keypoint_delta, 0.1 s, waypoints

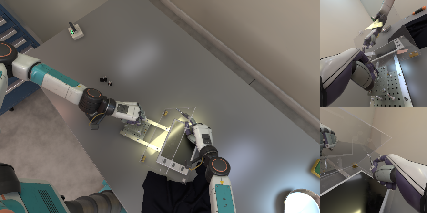R 46 830 216, -44 82 37, 13 -35 93, 0, tips 33 78 94, 30 109 116, 5 29 74, -8 26 69, -19 29 65. L -146 816 245, 32 94 -12, -94 33 9, 0, tips 21 -44 80, 19 -41 115, 6 -36 87, -9 -31 78, -20 -32 71. Camera 886, -7 93 36, 100 8 0

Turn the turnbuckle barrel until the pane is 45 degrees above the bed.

R492514521502502498502502498t501500500i499500501m500500501r500500500l501500500 L500509502500500499500500499t500499500i498491503m501500500r500500500l500500501
